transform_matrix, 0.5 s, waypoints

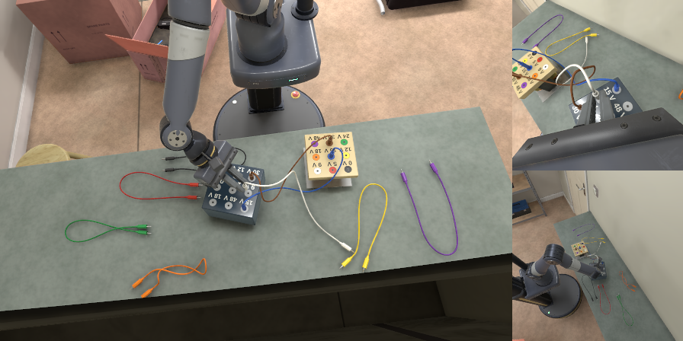R 529 -96 157, 37 54 -75, 83 -55 2, 10. Base. Camera 811 -22 968, -36 -4 -93, 9 99 -8
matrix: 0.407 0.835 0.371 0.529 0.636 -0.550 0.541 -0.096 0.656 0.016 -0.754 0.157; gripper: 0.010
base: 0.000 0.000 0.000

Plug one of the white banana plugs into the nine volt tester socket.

matrix: 0.420 0.827 0.374 0.530 0.619 -0.562 0.549 -0.092 0.664 0.001 -0.748 0.131; gripper: 0.000
